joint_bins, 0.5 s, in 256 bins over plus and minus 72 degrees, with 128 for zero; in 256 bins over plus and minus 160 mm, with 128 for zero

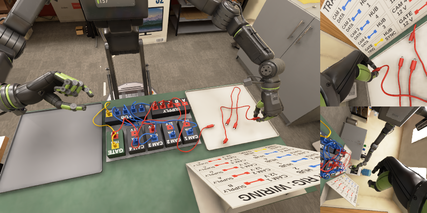R joints 60 33 -44 60 136 -87 -149, 567 -112 284, 44 84 -31, -83 51 22, 13, tips 15 27 124, 15 67 125, 6 43 74, -10 41 66, -22 39 59. L joints 62 50 -65 37 83 -40 -16, 613 548 64, -1 7 -100, -100 -6 0, 0, tips 15 -36 125, 16 -57 126, 7 -45 63, -10 -43 56, -22 -42 51. Torso joints 430. Base. Camera 848 23 625, -54 16 -82, 21 98 5

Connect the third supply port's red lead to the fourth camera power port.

128 128 128 129 128 128 128 35 128 128 128 128 128 128 128 128 128 128 128 128 128 128 128 129 109 141 87 144 130 87 0 128 128 128 128 128 128 128 128 128 128 128 128 128 128 128 128 128 128 128
